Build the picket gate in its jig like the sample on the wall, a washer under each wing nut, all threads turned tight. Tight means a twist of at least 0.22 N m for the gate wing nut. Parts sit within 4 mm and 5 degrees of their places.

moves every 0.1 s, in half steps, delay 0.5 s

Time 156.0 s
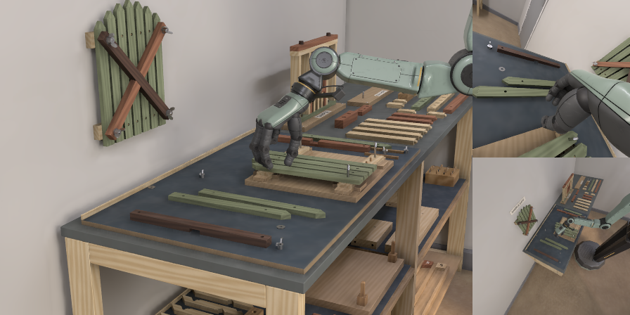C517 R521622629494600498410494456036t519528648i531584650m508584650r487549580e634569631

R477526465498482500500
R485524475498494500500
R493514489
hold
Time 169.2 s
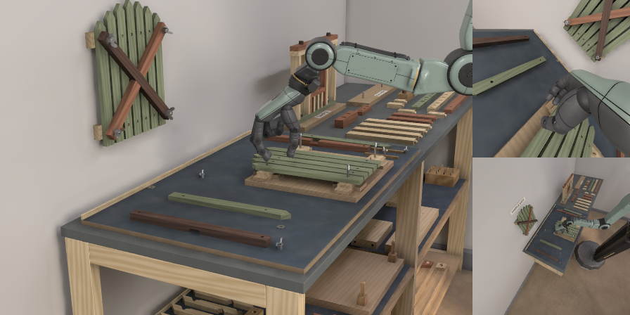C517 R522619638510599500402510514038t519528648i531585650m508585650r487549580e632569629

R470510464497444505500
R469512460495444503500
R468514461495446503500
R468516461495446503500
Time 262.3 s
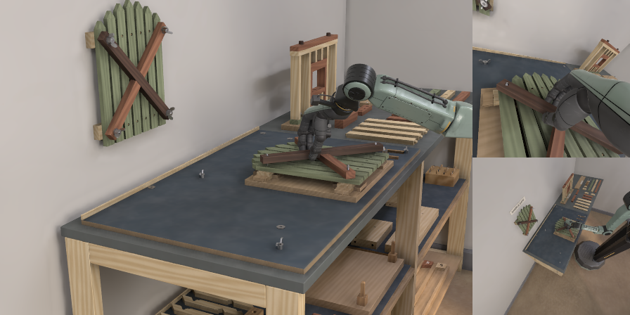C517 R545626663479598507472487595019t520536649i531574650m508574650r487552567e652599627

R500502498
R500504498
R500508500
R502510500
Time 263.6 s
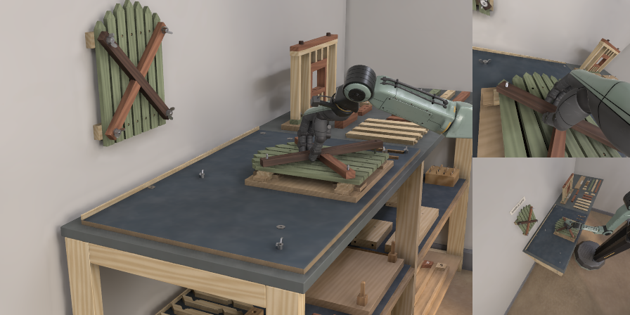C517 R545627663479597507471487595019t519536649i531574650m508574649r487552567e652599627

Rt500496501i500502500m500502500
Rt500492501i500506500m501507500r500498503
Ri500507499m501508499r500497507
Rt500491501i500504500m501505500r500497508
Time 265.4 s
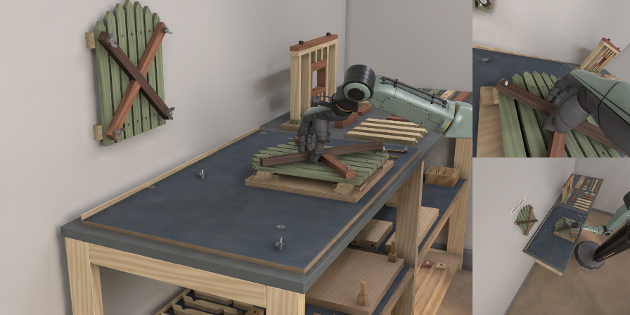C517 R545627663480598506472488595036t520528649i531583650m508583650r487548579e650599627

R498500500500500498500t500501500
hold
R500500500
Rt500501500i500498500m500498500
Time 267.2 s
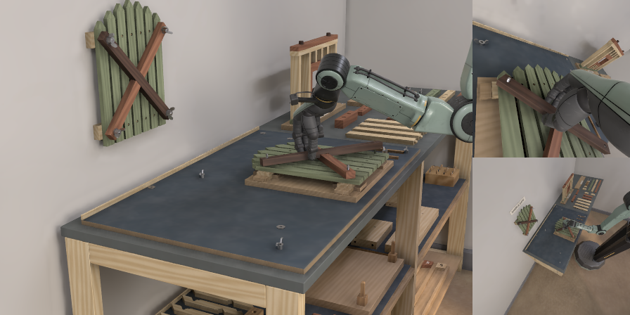C517 R544626664504600501472500596021t520534649i531574650m508574650r487548579e635597628

Rt503525492m500488495r500501497
R502498500r500501497
hold
R502498501r500501497
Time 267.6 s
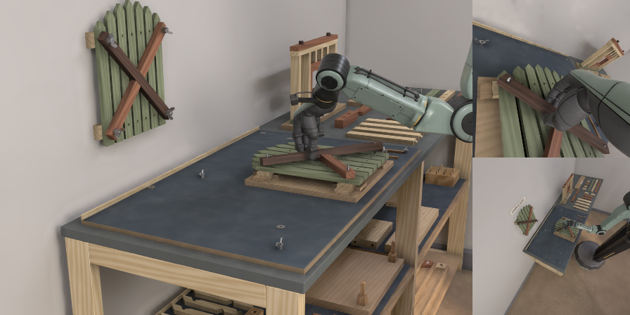C517 R544626664504600501472500596019t519535648i530573650m508574650r487548574e635597628

R504500501
hold
Rt502525492r499502499
R502502501500500502500
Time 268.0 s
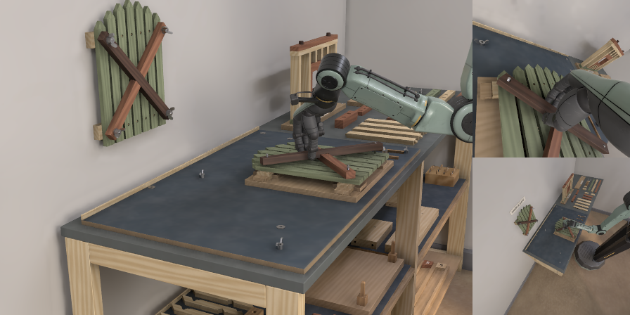C517 R544626664504600501472500596019t519535648i530573650m508573650r487549571e635597628

R502504500
R502504500499500502500
R502506501
hold
hold
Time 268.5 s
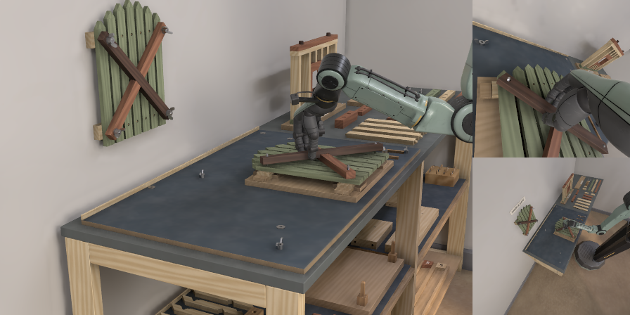C517 R544626664504600501472500596019t520535648i530573650m508573650r487550568e636597628

R500504500
hold
R500506500
hold
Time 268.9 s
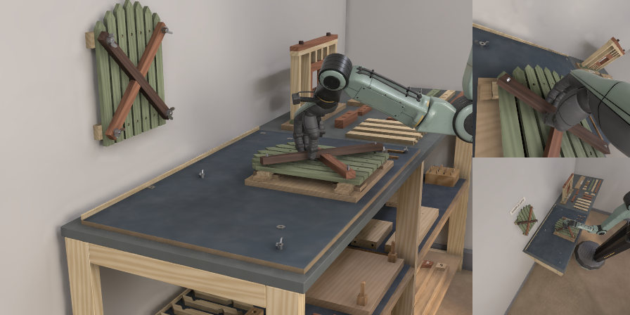C517 R544626664502600501471500596019t520535648i530573650m508573650r486552568e637597628

R500506500500500502500
hold
R500508500
hold
R502508500
hold
R500508500500500500500
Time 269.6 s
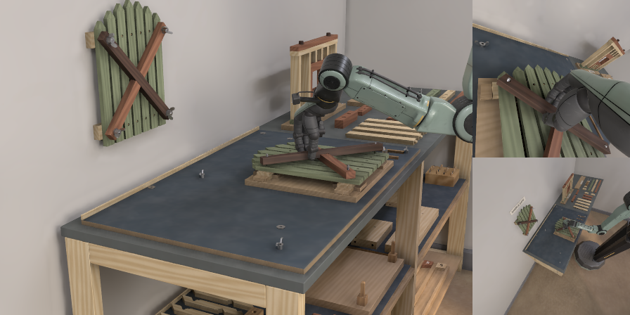C517 R544626664501600501471500596019t519535648i530573650m508573650r486552568e637597628

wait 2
R500504500
R500500500500500500500
R502498500500500502500
R503496497501500504500
hold
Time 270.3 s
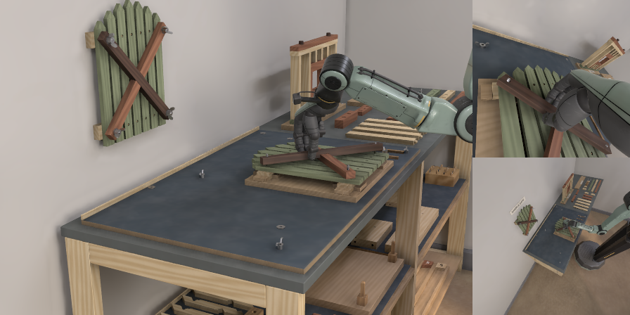C517 R544626664500600501472499596019t519535648i530573650m508573650r486552568e637597628

R504500499
hold
R503502497
R504502499
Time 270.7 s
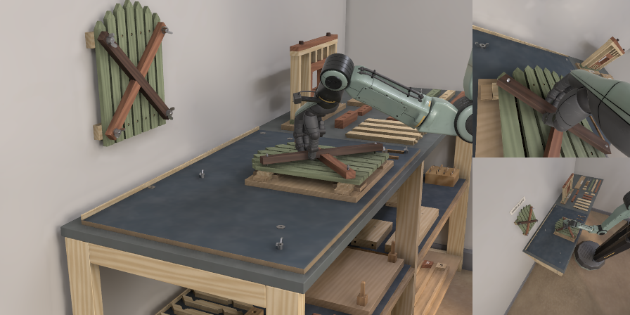C517 R544626664500600501472499596019t519535648i530573650m508573650r486552568e638598628

hold
R502502500500500500500
hold
hold
R502502501t501524492
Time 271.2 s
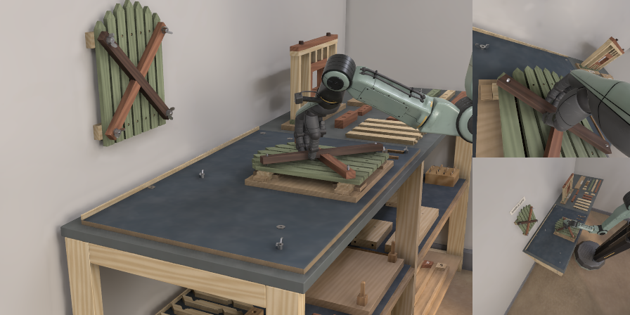C517 R544626664499600501471498596019t520535648i531574650m508574650r486552568e639598628

hold
hold
R502504500
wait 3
R500506500
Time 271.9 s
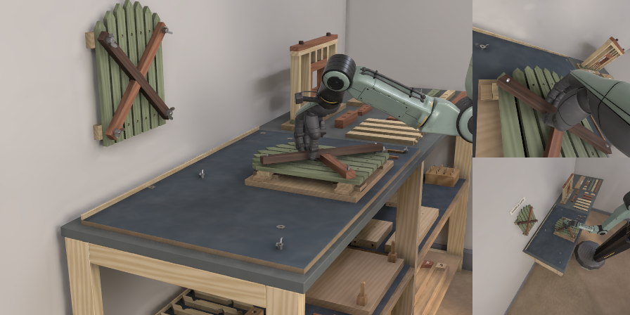C517 R544626664498600501471498596019t520535648i531574650m508574650r486552568e639598628

hold
hold
R500502500
R502500500
R502498500502500501500
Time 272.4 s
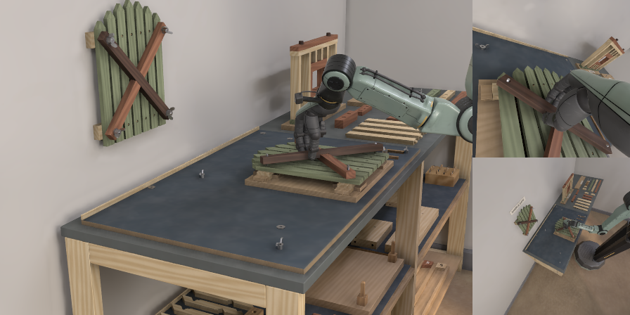C517 R544626664498600501471498596019t519535648i531574650m508574650r486552568e639598628

R502498501503498503500
R502500501501498504500
hold
R500502502
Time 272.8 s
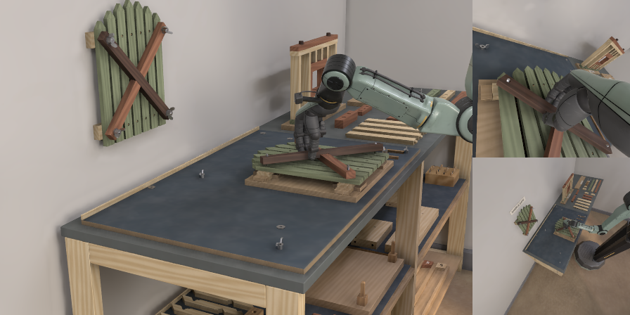C517 R544626664499600501472498596019t519535648i530574650m508574650r486552568e639598628

hold
R500502502
hold
hold
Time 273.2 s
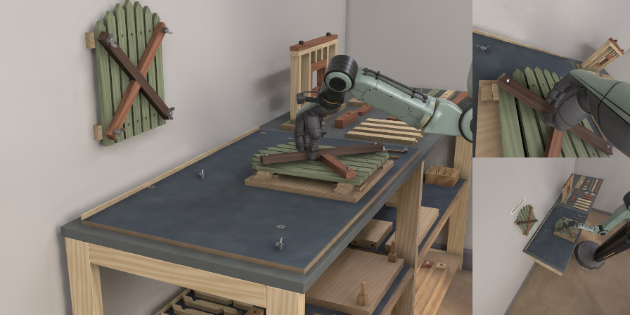C517 R544626664497600502471497596019t519535648i530574650m508573650r486552568e640598628

R499502502
hold
R500502502
R502504501
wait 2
R500504500
R500506500
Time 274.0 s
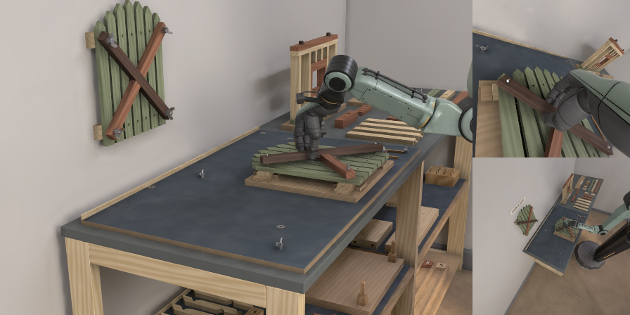C517 R544626664497600502471497596019t519535648i530573650m508573650r486552568e640598628

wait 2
R500506498
hold
R499504496
R499504496
R499504496
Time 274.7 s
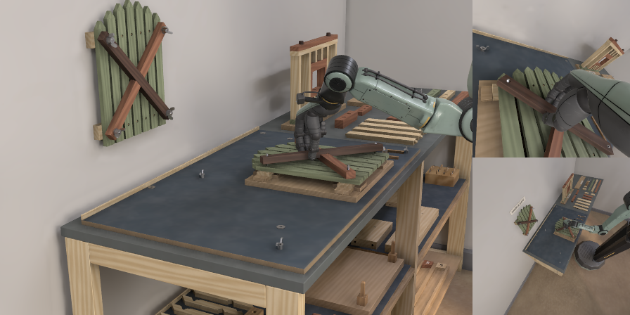C517 R544626664496600502471497596019t519535648i530573650m508573650r486552568e640598628

hold
R499504496
hold
hold
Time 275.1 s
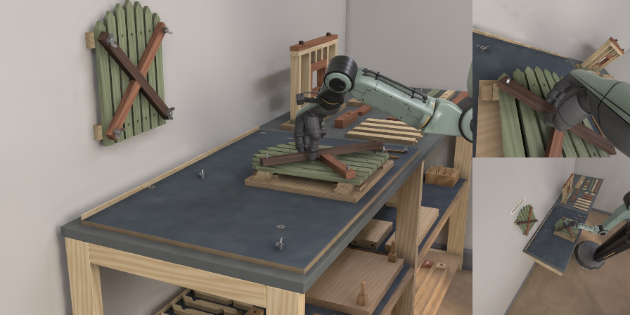C517 R544626664497600502471497596019t519535648i530573650m508573650r486552568e640598628

R499502496
R500500498500500502500
R502498500501500504500
R502494500500500506500
R502494500500500506500
R502494500499500504500
R502496500499500502500
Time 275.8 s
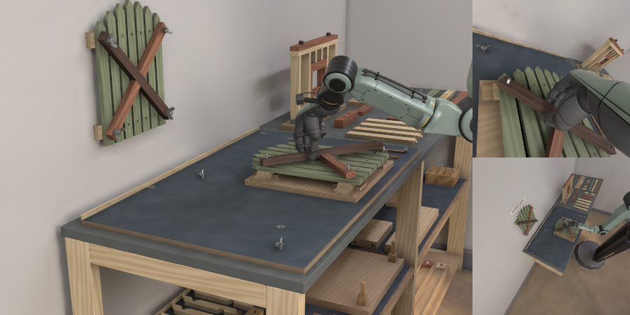C517 R544626664497600502471497596019t519535648i530574650m508573650r486552568e640598628

hold
hold
R500500500
R500502500
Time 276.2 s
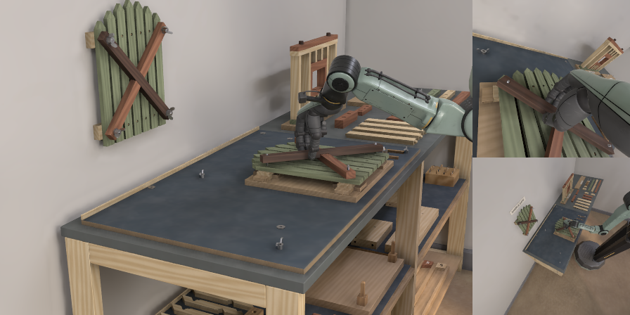C517 R544626664493600502471496596019t519535648i530573650m508573650r486552568e642598628

R500502498
R500504498
hold
R500502500
hold
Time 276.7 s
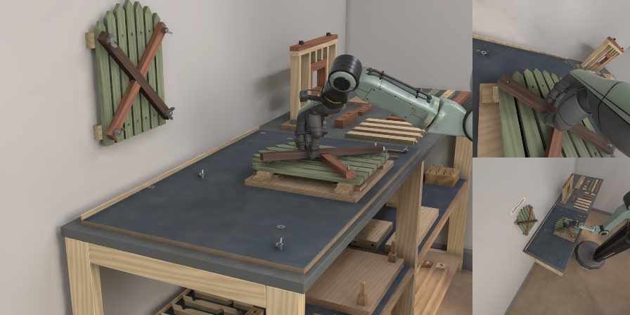C517 R544625664492600502471496596019t519535648i530573650m508573650r486552568e643598628

hold
R500502500500498502500
R501504498
R501504498500498500500
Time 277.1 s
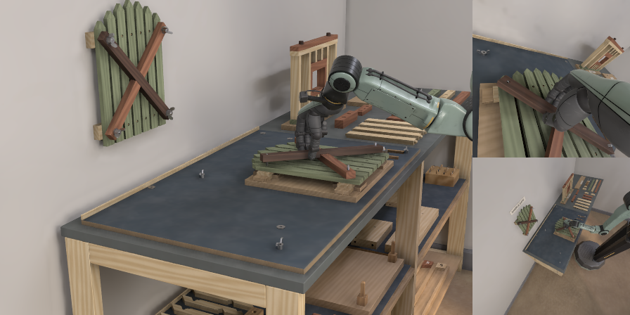C517 R544626664492600502472496596019t519535648i530573650m508573650r486552568e643598628

R500504500
hold
hold
R500500498
R500498498
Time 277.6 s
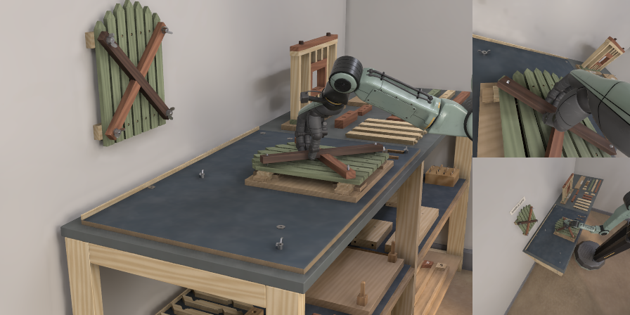C517 R544626664491600502471496596019t519535648i530574650m508573650r486552568e643598627

R500498500
R499498502
hold
hold
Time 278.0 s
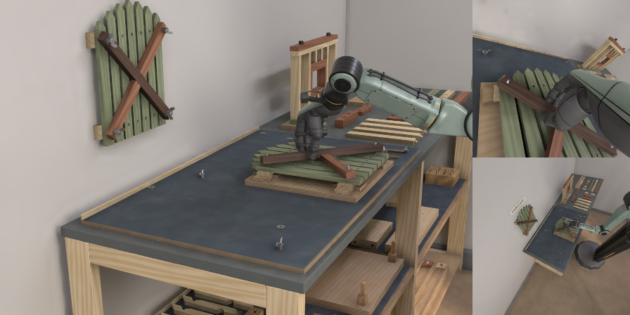C517 R544626664492600502470496595019t519535648i530574650m508573650r486552568e643598628

hold
R499500502
R499498502
hold
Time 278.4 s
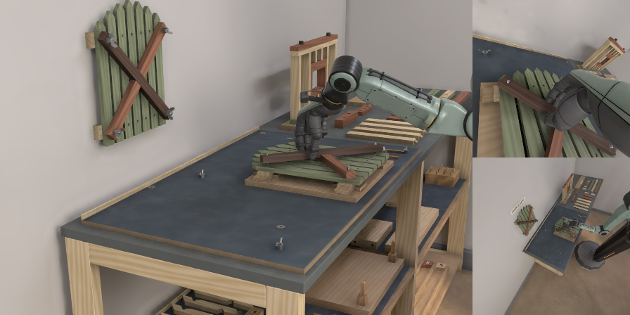C517 R544626664492600502470496595019t519535648i530573650m508573650r486552568e643598628

R499500502
R500502502
R500502502
R500504500
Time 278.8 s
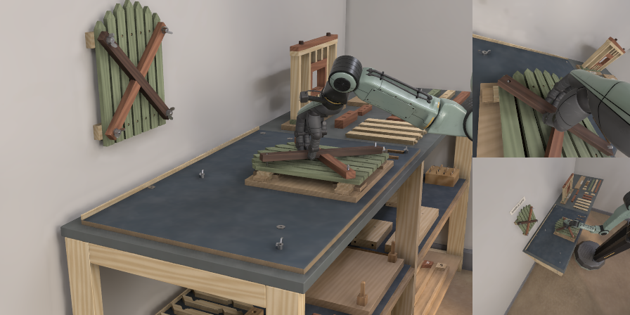C517 R544626664492600502470496595019t519535648i530573650m508573650r486552568e643598628

R500504500
R500506500
hold
R502502500
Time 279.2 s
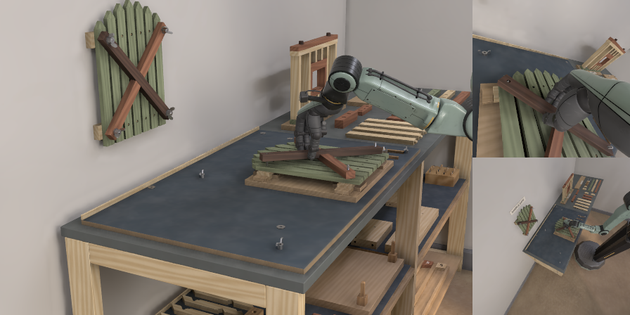C517 R544626664492600502470496595019t519535648i530573650m508573649r486552568e643598628

hold
hold
hold
R500502500
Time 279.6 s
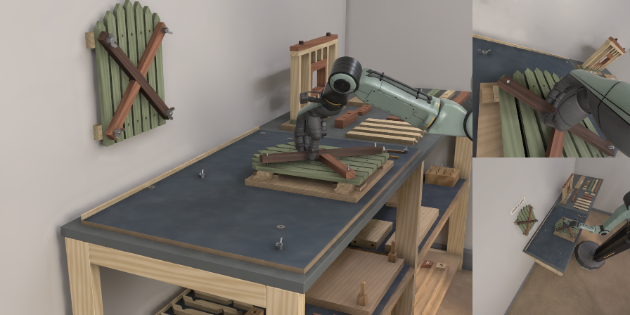C517 R544627664492600502470496595019t519535648i530573650m508573649r486552568e643598628

R500504500
R500504500
R500504500
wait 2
Rt500512497i500494498m499494498
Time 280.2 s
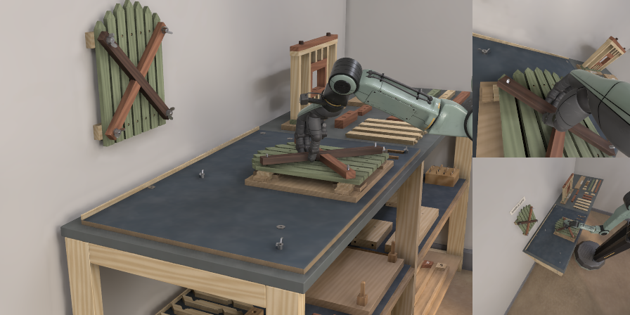C517 R544627664492600502470496595019t519535648i530573650m508573649r486552568e643598628

Rt499500500i500499500m500499500
Rt500499500i500501500m500501500
hold
Rt500499500i500501500m500501500
Ri500501500m500501500
Rt500495500i499505500m500505500r500500501
Rt500493500i500509499m500509499r500498505
Rt500492500i500507500m500507500r501497508
Rt500493500i501503500r501497508
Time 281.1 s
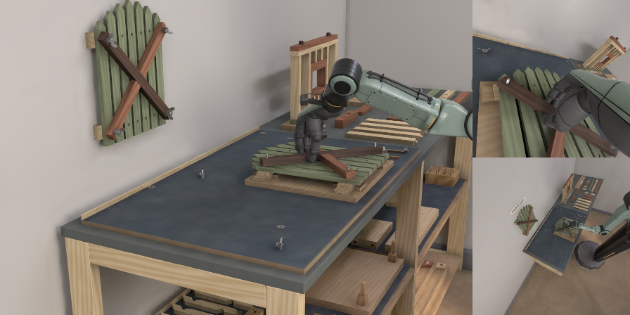C517 R544628664492600502470496595022t519533648i531575650m508575650r486552568e644598628

Rr500499506
Rr500500504
Rt500497501r500500503
Rt500498501
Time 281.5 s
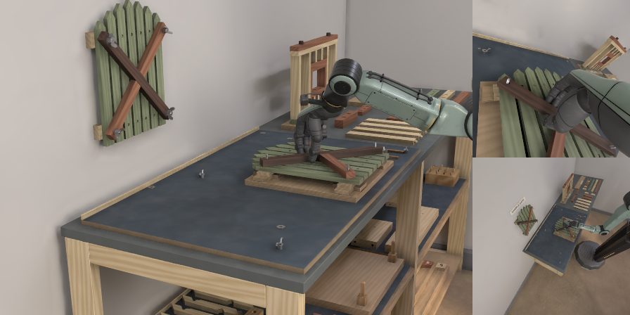C517 R544628664492600502470496595032t519530648i530581650m508581649r486550570e644598628

hold
hold
R500490498t500499501
R500476500
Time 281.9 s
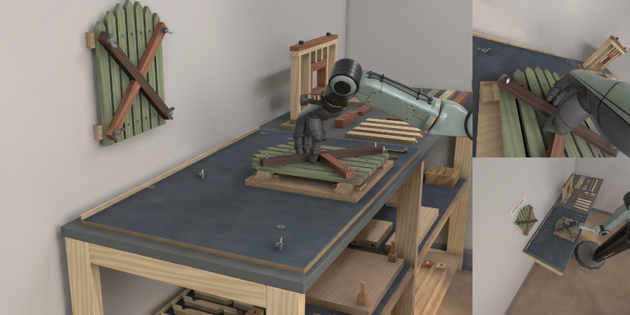C517 R544628664492600502470496595037t519526648i531583650m508583650r486549579e644598628

R500466500t500502500
R500462500t500504500
R500466500
R498472500
R498486500
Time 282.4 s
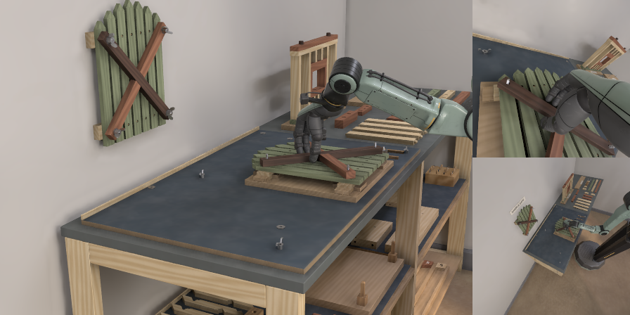C517 R544626664492600502470496595039t519525649i531582650m508583650r487548579e643598628

R500496500
hold
hold
hold
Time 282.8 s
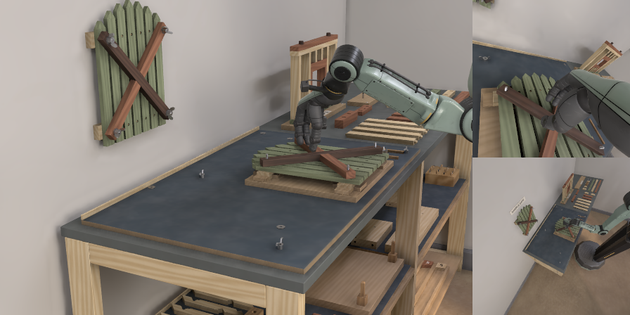C517 R544619664492600502470496595035t519529649i531582650m508583650r487548579e641598628

Rt500496500i499506501m500495497
Rt500483502i496520503m498480484
Rt500469501i494529502m498473464
Rt500465498i492534497m500476452
Rt500473496i493524495m501490461
Ri494513496m501499478
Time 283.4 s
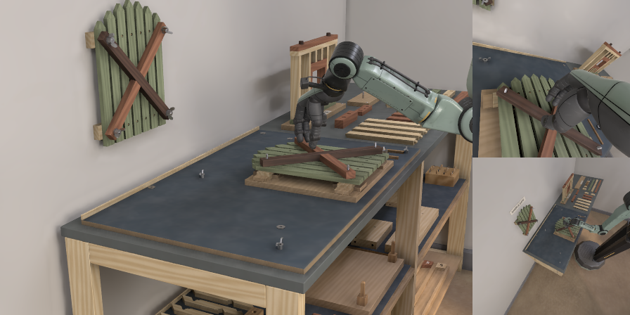C517 R544618664492600502470496595035t519529649i531583650m508583650r487548579e640598628

Rm501499490
Rm500499495
hold
R498494500t500508501i500493501
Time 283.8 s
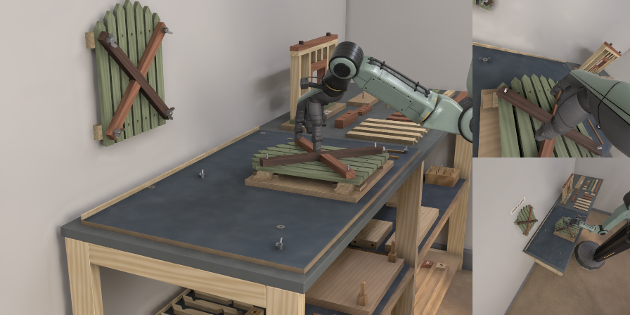C517 R544618664492600502470496595069t519497650i524616651m507554607r487548579e640598628

R489480499t500511502i500489502m500500499
R474468494500498500500t500513501i500487501
R448466488501492498500t500512500i500489500
R428474483502482493500t500511500i500489500
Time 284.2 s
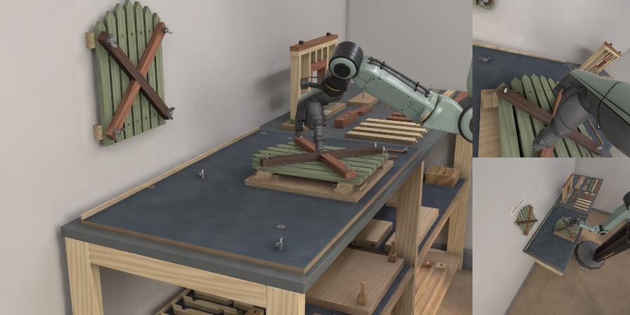C517 R544618664492600502470496595082t519487647i519625648m508553591r487548579e640598628

R417482482503464489500t500510500i500490497
R417488482505452486500t500509496i500489491
R423492482507446488500t501510489i501490486
R430492483510444489500t501510484i502491484
